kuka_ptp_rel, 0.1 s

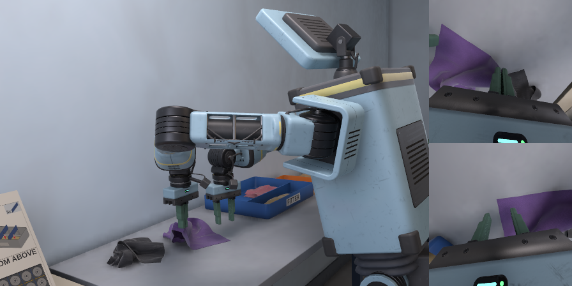R joints 90 -4 -92 76 -102 86 -82, 423 98 74, 0 0 -100, 30 95 0, 43. L joints 114 47 -119 104 -88 68 -126, 459 264 98, 1 0 -100, 0 100 0, 2. Torso joints 495. Base. Camera -464 1267 534, 61 -78 -14, -79 -61 -5

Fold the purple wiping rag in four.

R: PTP_REL {A1 -0.59, A2 -0.93, A3 -0.50, A4 -1.21, A5 -0.59, A6 -0.64, A7 1.00}
L: GRIP(0.0)
